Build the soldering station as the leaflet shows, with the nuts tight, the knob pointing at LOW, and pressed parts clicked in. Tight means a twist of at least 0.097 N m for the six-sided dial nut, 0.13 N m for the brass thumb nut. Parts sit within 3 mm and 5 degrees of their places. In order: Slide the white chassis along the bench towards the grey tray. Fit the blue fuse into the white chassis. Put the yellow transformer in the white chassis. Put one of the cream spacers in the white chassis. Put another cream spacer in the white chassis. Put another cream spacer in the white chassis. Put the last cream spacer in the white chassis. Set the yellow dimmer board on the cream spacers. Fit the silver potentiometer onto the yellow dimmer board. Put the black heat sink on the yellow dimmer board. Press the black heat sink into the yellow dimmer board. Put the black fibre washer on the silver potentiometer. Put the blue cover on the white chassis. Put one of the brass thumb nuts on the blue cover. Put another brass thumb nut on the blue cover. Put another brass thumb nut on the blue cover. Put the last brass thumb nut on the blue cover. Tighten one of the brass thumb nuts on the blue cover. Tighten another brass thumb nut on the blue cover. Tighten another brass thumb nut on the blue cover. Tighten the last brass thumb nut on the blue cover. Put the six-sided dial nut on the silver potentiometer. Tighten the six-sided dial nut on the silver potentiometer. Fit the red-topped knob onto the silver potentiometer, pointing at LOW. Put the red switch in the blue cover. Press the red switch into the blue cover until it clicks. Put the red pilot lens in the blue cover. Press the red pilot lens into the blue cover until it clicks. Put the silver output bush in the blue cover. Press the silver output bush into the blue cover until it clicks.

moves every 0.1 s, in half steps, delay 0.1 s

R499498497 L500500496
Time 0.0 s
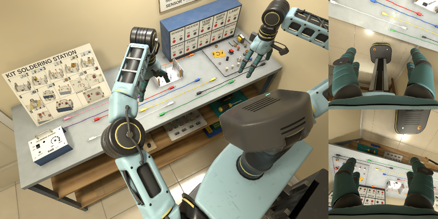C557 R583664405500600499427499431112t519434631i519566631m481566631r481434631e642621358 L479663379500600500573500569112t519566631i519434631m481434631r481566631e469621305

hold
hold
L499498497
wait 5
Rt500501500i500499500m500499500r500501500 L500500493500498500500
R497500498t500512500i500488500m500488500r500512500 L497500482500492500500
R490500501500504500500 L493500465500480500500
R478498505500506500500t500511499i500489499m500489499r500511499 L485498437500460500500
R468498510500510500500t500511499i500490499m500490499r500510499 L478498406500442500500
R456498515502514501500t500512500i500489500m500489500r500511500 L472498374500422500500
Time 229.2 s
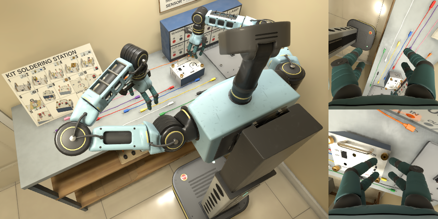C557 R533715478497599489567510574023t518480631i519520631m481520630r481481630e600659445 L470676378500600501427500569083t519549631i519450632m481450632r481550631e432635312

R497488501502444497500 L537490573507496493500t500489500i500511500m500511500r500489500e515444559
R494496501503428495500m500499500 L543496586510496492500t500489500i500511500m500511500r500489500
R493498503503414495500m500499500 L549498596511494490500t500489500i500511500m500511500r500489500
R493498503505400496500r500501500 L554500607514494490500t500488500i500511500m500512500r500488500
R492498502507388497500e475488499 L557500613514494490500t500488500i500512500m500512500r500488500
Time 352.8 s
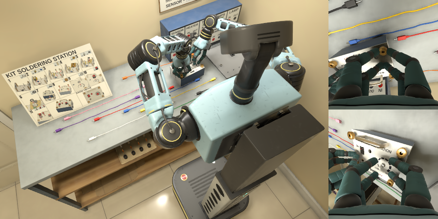C557 R530720469463587466563550559022t519481631i519519631m481519631r481481631e612669443 L511721450499600509401500486012t519513630i519485630m481495631r481507631e476633387

L520502491500654500500
L517502487500656500500
L515502483500656500500
Ri500522502m500527502 L512502481500656500500
L507502478500656500500
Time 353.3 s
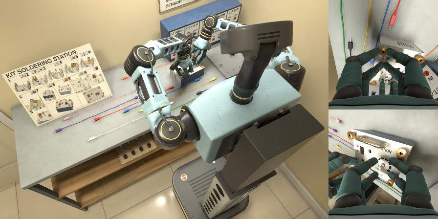C557 R530720469463586466563550559022t519481631i519519631m481519631r481481631e612669443 L515721448507600506437500578012t519514630i519486630m481495631r481507631e471639387

L500502477498656499500
L496502476498656499500e491518499
L490502478500656500500e494516501
L487502480500656500500
L483502482499656502500
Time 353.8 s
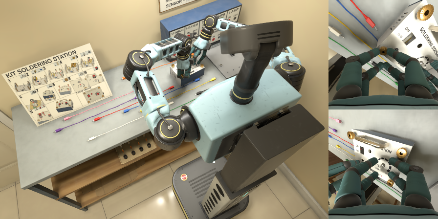C557 R530720469463586466563550559022t519481631i519519631m481519631r481481631e612669443 L516721444508600497538500592012t519514630i519486630m481495631r481507631e468644387

L480502487499656502500
Ri500522503 L476502492499656502500
L476502497500656500500
L476502501498656499500
L475502506500656500500
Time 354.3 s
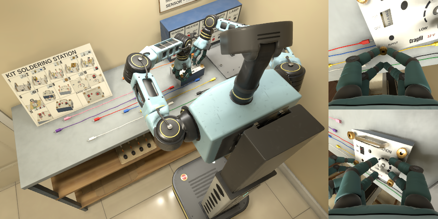C557 R530720469463586466563550559023t519481631i519520631m481520631r481481631e612670443 L512721441501600492599500511012t519514630i519486630m481495631r481507631e467647387

L476502511499656502500e502500501
Rm500527503 L481502516499656502500
L484500518499656502500
L489502521500656500500
L492502524500652500500t499494498i500508497m500509496r500491496
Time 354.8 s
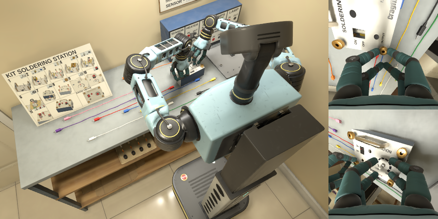C557 R530720469463587466563550559023t519481631i519520631m481520631r481481631e612669443 L508721443493600495557500418013t519514630i519486630m481495631r481507631e467648387

L498502522500632500500t500498500i500503499m500503499r500497499
L501500517500602500500t500501500i500499500m500499500r500501500
L502500508499544502500t500504500i500497500m500497500r500503500
L501500498500486500500t500505500i500495500m500495500r500505500
Ri500522504 L502500489500426500500t500506500i500494500m500488500r500510500
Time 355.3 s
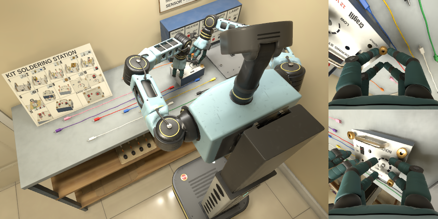C557 R530720469463587466563550559023t519481631i519520631m481520631r481481631e612669443 L507721446491600502481500402016t519516631i519484631m481493631r481508631e466649387

L503500483500382500500t500502500i500498500e503490499
L504500482500358500500t500499500i500501500e503488499
L507500481500350500500
L510502485498366499500
L509502489498392499500
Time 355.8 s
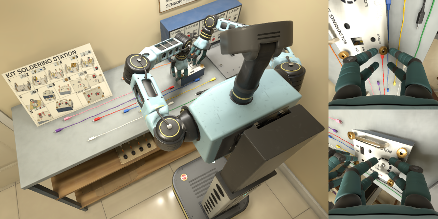C557 R530720469463587466563550559023t519481631i519520631m481520631r481481631e612669443 L508721443492600496550501413022t519519631i519481630m481482631r481518631e467647387

L506502494498430499500i500500501
hold
hold
hold
hold
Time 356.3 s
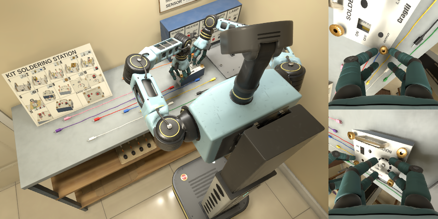C557 R530720469463587466563550559023t519481631i519520631m481520631r481481631e612669443 L509721441496600493585500447022t519518631i519481631m481482631r481518631e467647387

Ri500521503
Lt499496500i500506500m500505500r500495500
Rm500526503 L503502502
L503502502499500502500t500496500i500506500m500505500r500495500
L503502502t500501500i500501499m500505500r500495500
L503504502i500501499m500505500r500495500
